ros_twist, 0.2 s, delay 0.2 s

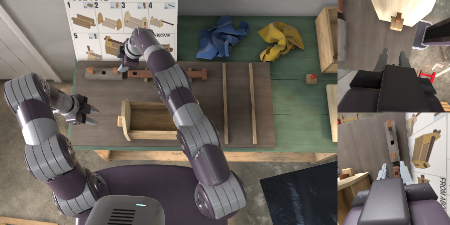R 562 137 935, 0 42 -91, 100 1 0, 34. L 355 235 922, 0 -41 -91, -100 0 0, 34. Base. Camera -7 -58 2192, 29 1 -96, 1 -100 -1

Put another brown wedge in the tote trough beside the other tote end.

right_twist: {linear: {x: -0.002, y: 0.018, z: -0.051}, angular: {x: 0.00, y: 0.00, z: 0.00}}
right_gripper: {position: 0.034}
left_twist: {linear: {x: 0.000, y: 0.000, z: 0.000}, angular: {x: 0.00, y: 0.00, z: 0.00}}
left_gripper: {position: 0.034}
cmd_vel: {linear: {x: 0.000, y: 0.000}, angular: {z: 0.00}}
